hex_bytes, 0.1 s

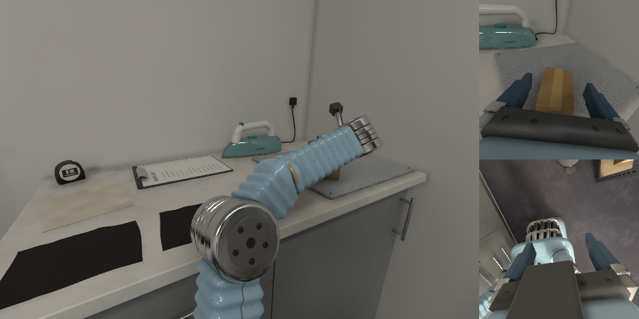R 494 271 -52, 0 100 0, 48 0 -87, 94. L 266 173 644, 13 35 93, 99 0 -14, 94. Camera 1184, 0 31 95, 100 0 0

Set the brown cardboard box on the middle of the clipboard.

8008008008008008000007C68178597E67FE80D000
